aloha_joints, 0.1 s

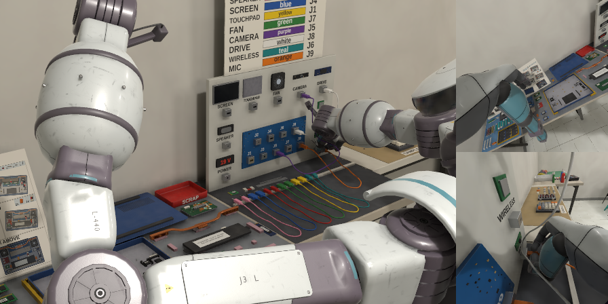R joints 112 35 -98 34 48 -58 129, 1039 -642 35, 56 -7 -82, -15 -99 -2, 0, tips 21 45 133, 27 70 137, 9 56 79. L joints 130 77 -56 110 86 -98 30, 607 461 483, 0 0 -100, -100 0 0, 119, tips 21 14 152, 30 -130 154, 6 -130 154. Torso joints 380. Base. Camera -397 959 887, 72 -58 -38, -63 -78 1
[2.266, 1.352, -0.979, 1.917, 1.509, -1.705, 0.530, 1.00, 0.021, 0.014, 0.152, 0.030, -0.130, 0.154, 0.006, -0.130, 0.154, 1.954, 0.617, -1.719, 0.590, 0.845, -1.011, 2.254, 0.00, 0.021, 0.045, 0.133, 0.027, 0.070, 0.137, 0.009, 0.056, 0.079, 0.380, 0.000, 0.000, 0.000]

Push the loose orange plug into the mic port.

[2.265, 1.350, -0.981, 1.915, 1.507, -1.704, 0.529, 1.00, 0.021, 0.014, 0.152, 0.030, -0.130, 0.154, 0.006, -0.130, 0.154, 1.948, 0.597, -1.715, 0.553, 0.853, -0.998, 2.235, 0.00, 0.027, 0.064, 0.123, 0.032, 0.050, 0.124, 0.009, 0.056, 0.078, 0.379, 0.000, 0.000, 0.000]
